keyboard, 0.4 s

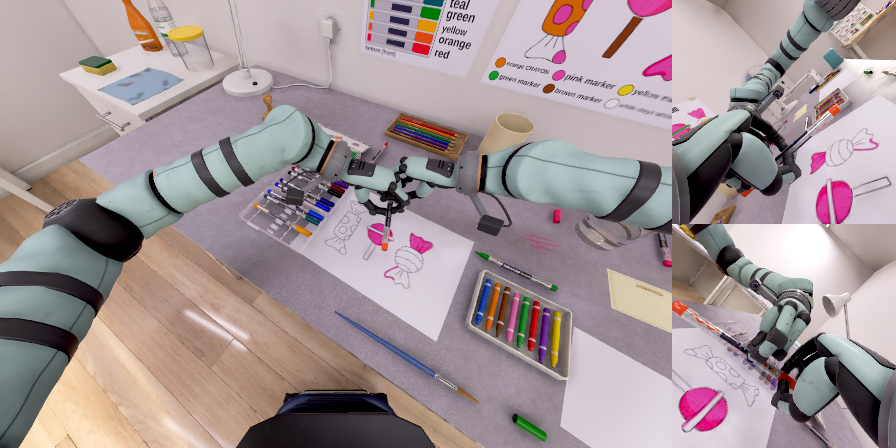R 97 315 274, -48 86 14, -77 -50 40, 0, tips 11 31 89, 15 48 92, 5 38 53. L 95 314 229, 47 86 -18, -84 50 21, 0, tips 17 -31 90, 16 -47 91, 6 -37 53. Base. Head 0 33. Camera 388, 0 84 55, 100 0 0

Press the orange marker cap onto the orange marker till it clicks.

R> s1 k3 e5 j1
